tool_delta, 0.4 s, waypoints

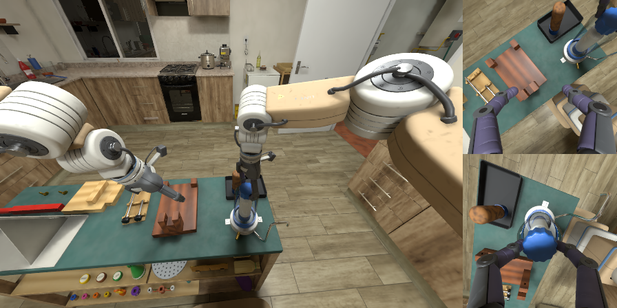R 55 432 332, 1 100 0, 36 0 -93, 45, tips 0 -31 145, 0 31 146. L -182 376 279, 19 92 34, 87 0 -49, 74, tips 0 46 146, 0 -45 146. Base. Camera 652, 0 64 77, 100 0 0

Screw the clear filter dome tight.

R500500499500499603485t500540481i500446467 L500500500500500500499t500500500i500500500 B500500500
